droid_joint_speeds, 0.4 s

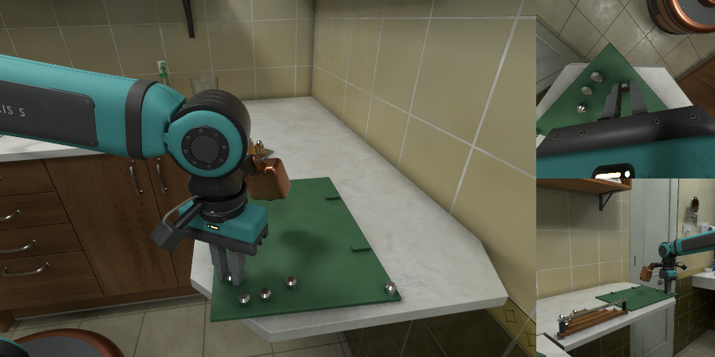R joints 31 -5 107 0 77 -67, 528 -279 934, 0 1 -100, -59 81 1, 16. Camera 424 -580 1270, 44 75 -49, 85 -52 -3

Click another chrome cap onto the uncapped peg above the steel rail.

[-0.03, -0.02, -0.26, 0.00, 0.29, 0.04, 1.00]
